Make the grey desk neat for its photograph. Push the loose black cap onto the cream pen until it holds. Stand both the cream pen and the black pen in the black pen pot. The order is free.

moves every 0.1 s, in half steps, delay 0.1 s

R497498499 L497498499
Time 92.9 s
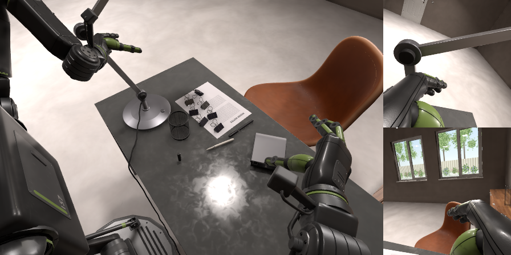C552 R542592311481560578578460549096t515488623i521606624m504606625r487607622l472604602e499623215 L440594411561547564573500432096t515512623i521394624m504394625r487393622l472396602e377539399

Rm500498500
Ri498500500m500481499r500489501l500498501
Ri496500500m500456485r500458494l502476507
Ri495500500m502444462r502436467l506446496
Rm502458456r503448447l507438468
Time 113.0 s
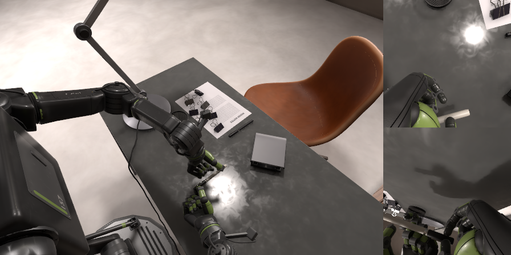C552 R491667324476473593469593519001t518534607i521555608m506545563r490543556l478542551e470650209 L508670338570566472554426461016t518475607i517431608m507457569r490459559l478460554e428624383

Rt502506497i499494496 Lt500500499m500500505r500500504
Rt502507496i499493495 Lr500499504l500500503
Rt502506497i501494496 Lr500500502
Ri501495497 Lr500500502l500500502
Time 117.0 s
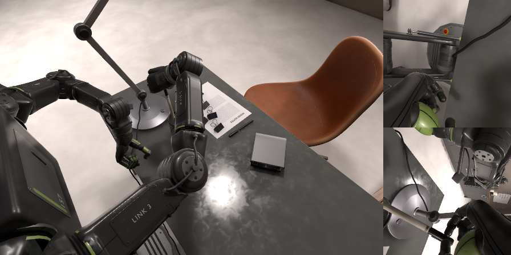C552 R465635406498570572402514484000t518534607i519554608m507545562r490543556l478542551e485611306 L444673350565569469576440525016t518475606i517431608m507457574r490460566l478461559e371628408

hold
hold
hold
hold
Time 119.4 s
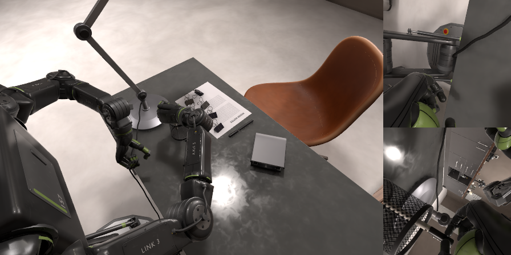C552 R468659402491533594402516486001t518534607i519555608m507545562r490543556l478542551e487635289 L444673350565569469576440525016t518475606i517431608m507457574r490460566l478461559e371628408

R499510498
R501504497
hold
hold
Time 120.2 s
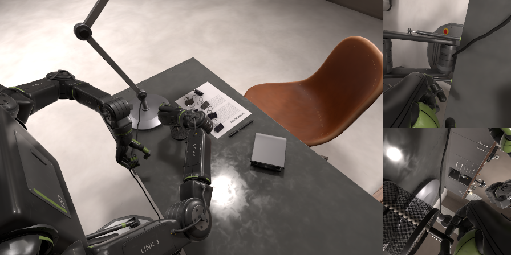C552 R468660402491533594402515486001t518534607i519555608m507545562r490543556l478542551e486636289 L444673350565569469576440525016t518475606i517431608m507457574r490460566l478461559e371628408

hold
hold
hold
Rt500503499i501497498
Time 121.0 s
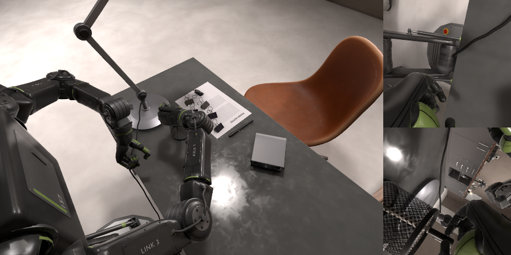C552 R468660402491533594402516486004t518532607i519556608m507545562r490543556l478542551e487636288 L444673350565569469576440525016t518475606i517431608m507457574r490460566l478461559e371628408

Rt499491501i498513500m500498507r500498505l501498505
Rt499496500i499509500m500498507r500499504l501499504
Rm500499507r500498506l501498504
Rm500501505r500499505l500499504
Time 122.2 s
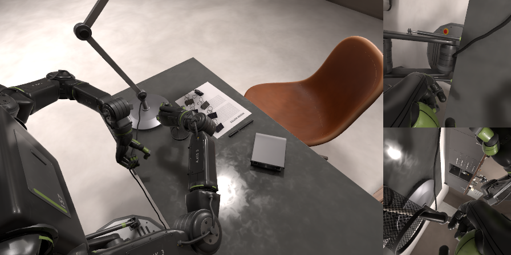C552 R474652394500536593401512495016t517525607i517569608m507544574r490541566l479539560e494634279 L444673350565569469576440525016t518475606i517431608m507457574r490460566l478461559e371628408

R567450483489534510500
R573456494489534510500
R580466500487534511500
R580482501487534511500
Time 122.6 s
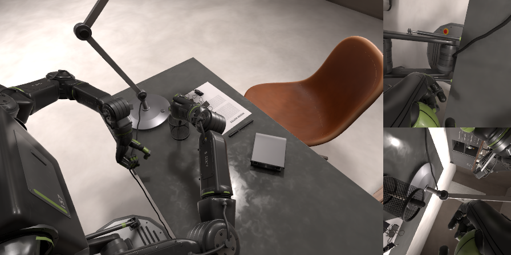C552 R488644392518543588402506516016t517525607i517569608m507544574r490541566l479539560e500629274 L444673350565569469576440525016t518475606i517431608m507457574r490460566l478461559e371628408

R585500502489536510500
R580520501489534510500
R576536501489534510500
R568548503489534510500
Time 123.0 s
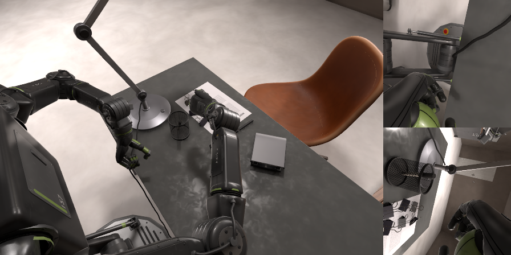C552 R507647393535553577409501541016t517525607i517569608m507544574r490541566l479539560e503623274 L444673350565569469576440525016t518475606i517431608m507457574r490460566l478461559e371628408

R562554504487536511500
R559558503487536511500
R557562504489534510500
R550564503489534510500
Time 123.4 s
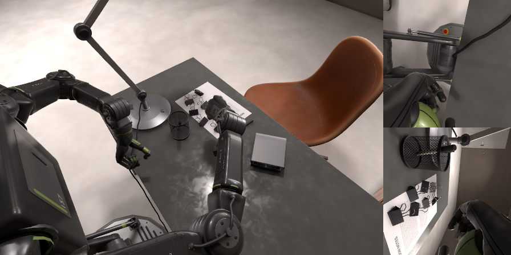C552 R521659393549563561423499563016t517525607i517569608m507544574r490541566l479539560e501623277 L444673350565569469576440525016t518475606i517431608m507457574r490460566l478461559e371628408

R546564503489532510500
R537560502492526506500
R522556500495518503500
R511540499496510502500
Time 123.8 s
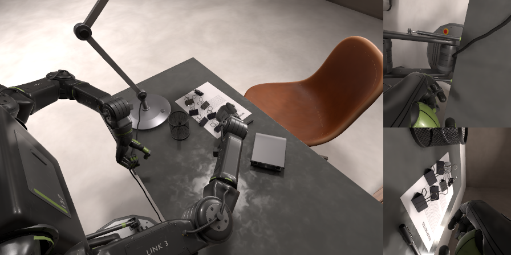C552 R531675394556570544439500579016t517525607i517569608m507544574r490541566l479539560e496625286 L444673350565569469576440525016t518475606i517431608m507457574r490460566l478461559e371628408

R502518499
hold
R498496496
hold
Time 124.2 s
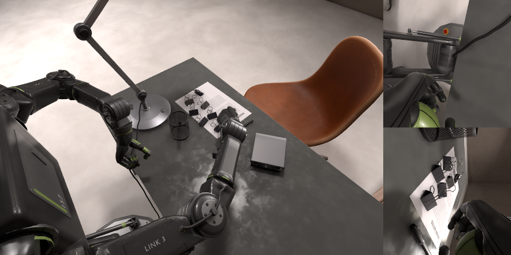C552 R532678394556571542440500580016t517525607i517569608m507544574r490541566l479539560e495626287 L444673350565569469576440525016t518475606i517431608m507457574r490460566l478461559e371628408

hold
R504514498502502499500
R506530499
R505538497502502499500
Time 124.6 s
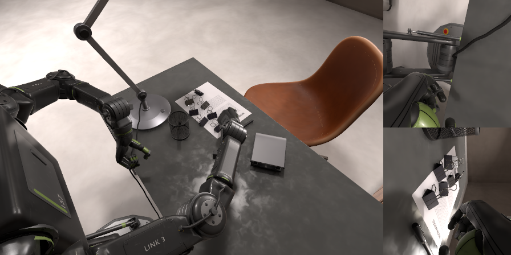C552 R533680394557570542440500580016t517525607i517569608m507544574r490541566l479539560e494627287 L444673350565569469576440525016t518475606i517431608m507457574r490460566l478461559e371628408

R505534497
R504530498502502499500
R499526498
R498520496
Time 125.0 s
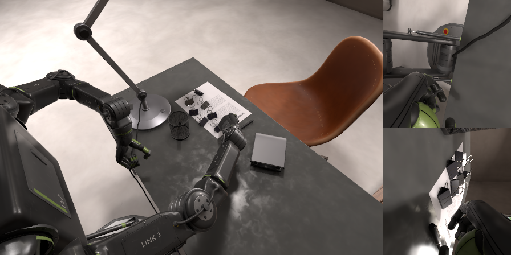C552 R534688394558570542441500581016t517525607i517569608m507544574r490541566l479539560e489630291 L444673350565569469576440525016t518475606i517431608m507457574r490460566l478461559e371628408

R499516498
R499514498
R496510497
hold
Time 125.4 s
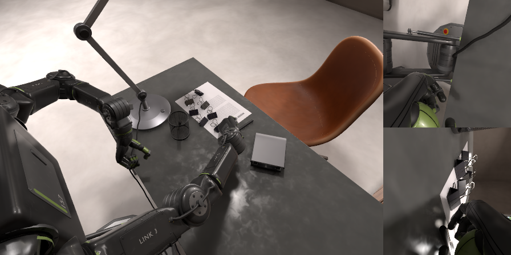C552 R534692394558570542442500581016t517525606i517569608m507544574r490541566l479539560e486630295 L444673350565569469576440525016t518475606i517431608m507457574r490460566l478461559e371628408

R498502496
hold
hold
Rt501505500i500495500
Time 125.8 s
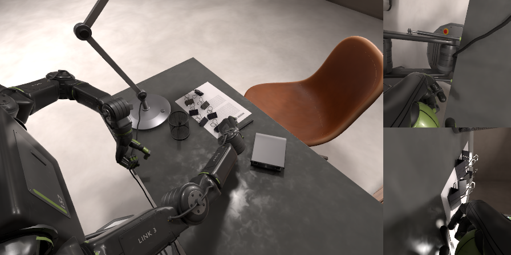C552 R534692394558570542442500581016t516525606i517569608m507544574r490541566l479539560e485630296 L444673350565569469576440525016t518475606i517431608m507457574r490460566l478461559e371628408

Ri501495500
Ri501495500
R501502493i501495500
Ri501495500
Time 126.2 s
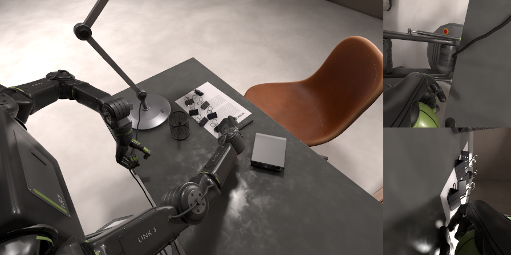C552 R533692394558570542441500581010t517529606i518565608m507544574r490541566l479539560e485630296 L444673350565569469576440525016t518475606i517431608m507457574r490460566l478461559e371628408

Rt501502500i501495500
Rt500503500i500495500
Rt500503500i500495500
Rt500503500i500495500
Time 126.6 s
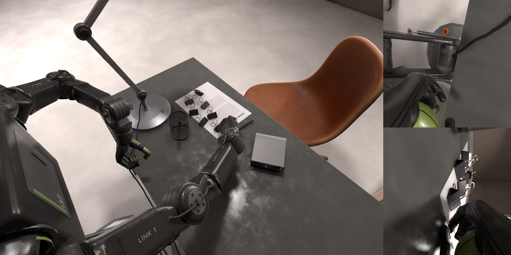C552 R533692394558570542441499581005t517532606i518560608m507544574r490541566l479539560e485630296 L444673350565569469576440525016t518475606i517431608m507457574r490460566l478461559e371628408

Rt501503500i501495500
Rt501503500i501495500
Rt500499500i500499500
Rt500502498i500497498m500500499r500500499l500500499
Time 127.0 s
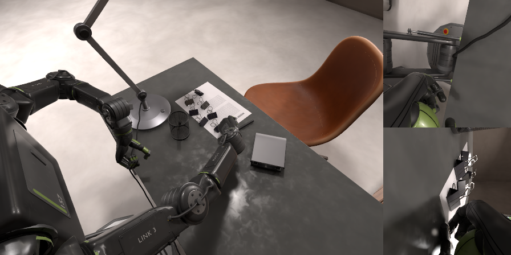C552 R533692394558570542441499581002t517534607i519557608m507544574r490541566l479539560e485630296 L444673350565569469576440525016t518475606i517431608m507457574r490460566l478461559e371628408

Rt501506496i501494496m500500497r500500497l500500497
Rt501509496i502491495l501500497
Rm500500497r500500497
Ri502491496m500500497r500500497l501501497
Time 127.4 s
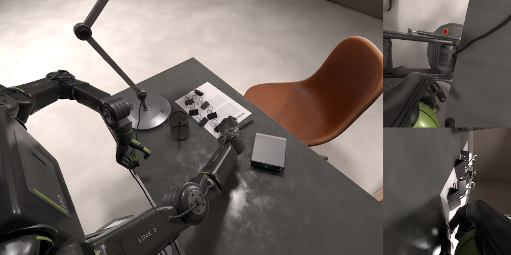C552 R534692394558570542441499581001t517534606i519557607m507544572r490541563l479539557e485630296 L444673350565569469576440525016t518475606i517431608m507457574r490460566l478461559e371628408

Rm500500497
Rt501509496m500500497r500500497
Ri501490495m500500497r500501497l500500498
hold
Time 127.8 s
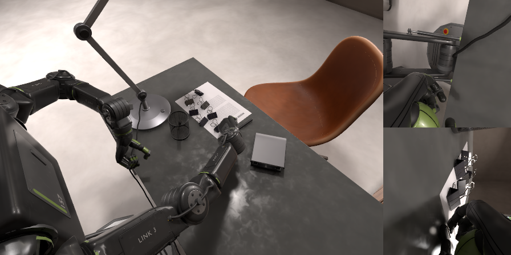C552 R534692394558570542441499581001t518535606i520557608m507544568r490541560l479540554e485630296 L444673350565569469576440525016t518475606i517431608m507457574r490460566l478461559e371628408

R499500494t501510495m500500497r500501497l500500498
R498492492
R498482492
R495472494t501507496i501493496m500501498r500501498l500501499e529490473
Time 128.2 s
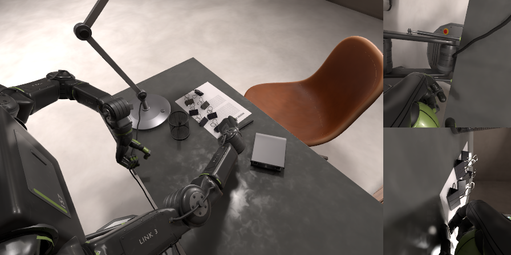C552 R534691393558570542442500581001t518534606i519556608m507544565r490542557l479540552e487631293 L444674350565569469576440525016t518475606i517431608m507457574r490460566l478461559e371628408

R491460495t501504498i501495498e535482470
R488446493499500498500e540476468
R480434492496502506500t500505498l500501500
R476420492492504521500t500505497
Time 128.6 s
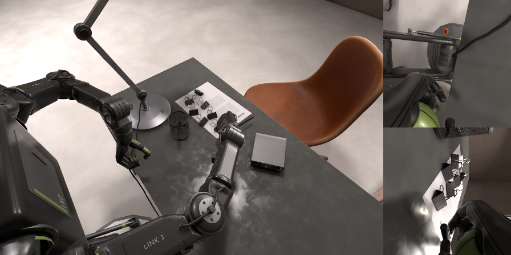C552 R532682393558570542442500581001t518534607i519556608m507545563r490542556l478541551e494627288 L444673350565569469576440525016t518475606i517431608m507457574r490460566l478461559e371628408

R471416494488504535500l500501500
R467416496486504540500t500507497i501494497
R463422496484504541500t500508496i501493496
R458428496485506543500i501492496
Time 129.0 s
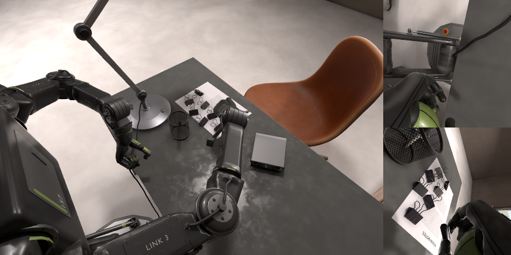C552 R525666392540585534445493583001t518534606i519556608m507545563r490542556l478542551e500617286 L444673350565569469576440525016t518475606i517431608m507457574r490460566l478461559e371628408

R452430496483506544500t501510495i502491495r499501500
R451434495483504544500t501511494
R447440496484504541500
R445444497484504541500t501507496i500493496
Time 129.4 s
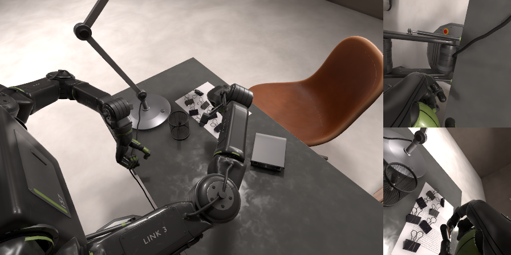C552 R513652391512597522451486586001t518535606i520556608m507545563r490543556l478542551e500609290 L444673350565569469576440525016t518475606i517431608m507457574r490460566l478461559e371628408

R441448497484506541500t501506497i500494497
R438452496485506543500t501504498i500496498
R434460496485504543500
R433464494484504541500
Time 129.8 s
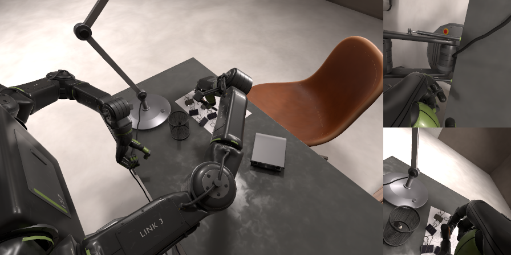C552 R499642391481598511460482590001t518534606i519556608m507545563r489543556l478542551e498605294 L444673350565569469576440525016t518475606i517431608m507457574r490460566l478461559e371628408

R430468493484506541500
R429474494485506543500
R429486492486504540500
R431494491487504537500
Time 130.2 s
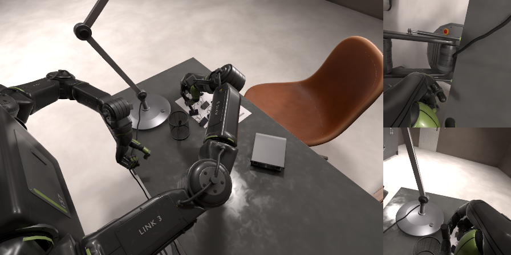C552 R483635390452588501469482593001t518534606i519556608m507545563r489543556l478542551e497605296 L444673350565569469576440525016t518475606i517431608m507457574r490460566l478461559e371628408

R439504489488504535500
R453514489490504529500
R469514491494502520500
hold
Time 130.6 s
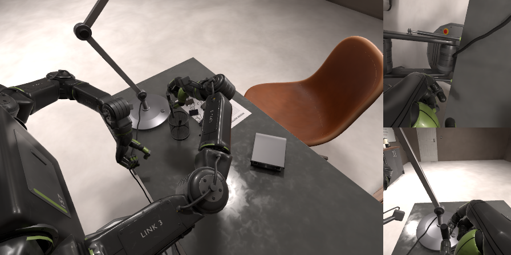C552 R470637389433574496476483596001t518534606i519556608m507545563r489543556l478542551e495612295 L444673350565569469576440525016t518475606i517431608m507457574r490460566l478461559e371628408

hold
hold
hold
R499510507494504496500
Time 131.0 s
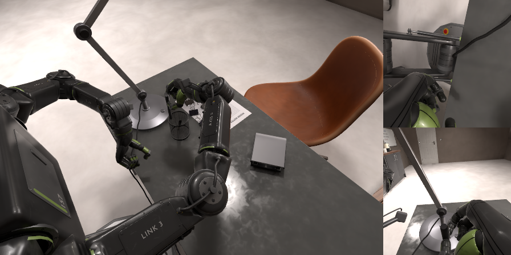C552 R470637388432573496476483596001t518534606i519556608m507545563r489543556l478542551e495614295 L444673350565569469576440525016t518475606i517431608m507457574r490460566l478461559e371628408

R497526517487510495500
R495538522481514493500
R496546520481514493500e486484522
R495554513486512493500e491486518
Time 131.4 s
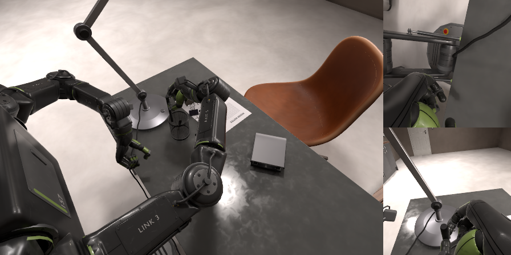C552 R469646393434575492484496599001t518534606i519556608m507545563r489543556l478542551e492612300 L444673350565569469576440525016t518475606i517431608m507457574r490460566l478461559e371628408

R498558505491508495500e490496511
R500556500495504498500e485506511
R501548497e486508509
R500540496e490508507
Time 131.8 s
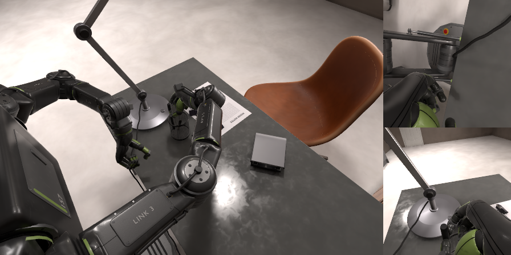C552 R469658394435575491488501599001t518534606i519556608m507545563r489543556l478542551e490612302 L444673350565569469576440525016t518475606i517431608m507457574r490460566l478461559e371628408

R498530496e489508505
R499522498
R499518498
R500514496
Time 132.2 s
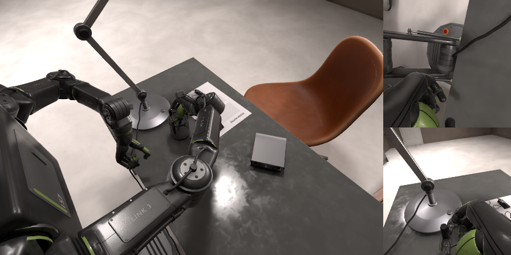C552 R469663394435576491488501599001t518534606i519556608m507545563r489543556l478542551e488613303 L444673350565569469576440525016t518475606i517431608m507457574r490460566l478461559e371628408

R500510496
hold
R498500496
hold
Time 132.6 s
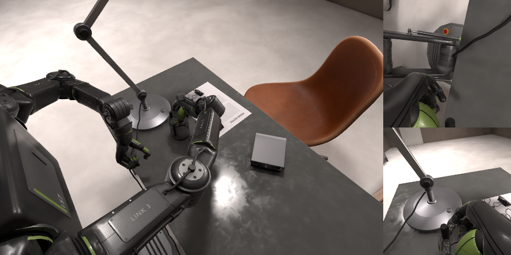C552 R469666394435576491488501599001t518534606i519556608m507545563r489543556l478542551e487615303 L444673350565569469576440525016t518475606i517431608m507457574r490460566l478461559e371628408

hold
hold
Rt501502499i500498499
Rt500499500i500499500
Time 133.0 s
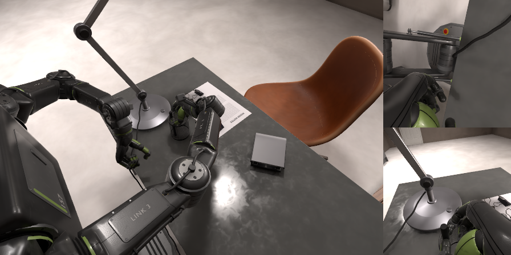C552 R469666394435576491488501599001t518534606i519556608m507545563r489543556l478542551e487615303 L444673350565569469576440525016t518475606i517431608m507457574r490460566l478461559e371628408

Rt500498500i500502500
Rt500495502i500504500
Rt499491500i499512499m500499503r500499502l500499501
Rt499493500i498510499m500500506r500500504l501498505
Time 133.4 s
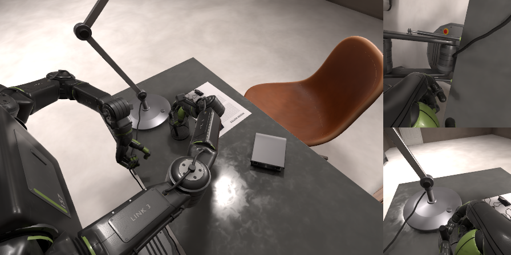C552 R469666394435576491488501599006t518531607i519559608m507545563r489543556l478542551e487615303 L444673350565569469576440525016t518475606i517431608m507457574r490460566l478461559e371628408

Rt499498499m500500506r500499504l500499503
Ri499501500m500500506r501497504l501499505
Rm500499505r501498504l501499504
Rm500499504r500499504
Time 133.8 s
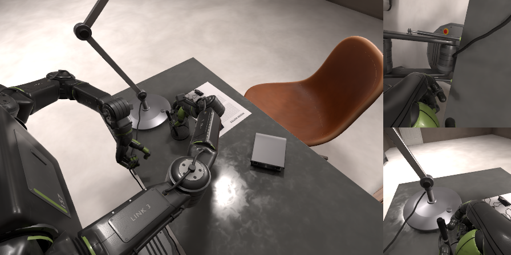C552 R469666394435576491488501599014t517527607i517567608m507544571r490541561l478540556e487615303 L444673350565569469576440525016t518475606i517431608m507457574r490460566l478461559e371628408

Rr500500504l501499502
Rr500500502
R505486497r500500502l500500501
R521466497m500500501
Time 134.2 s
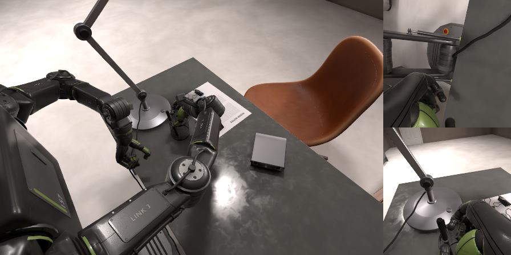C552 R470665394435576491487501599013t517527607i517567608m507543574r490540565l479539559e487614303 L444673350565569469576440525016t518475606i517431608m507457574r490460566l478461559e371628408

R536448487
R548440470
R555442454
R557450439
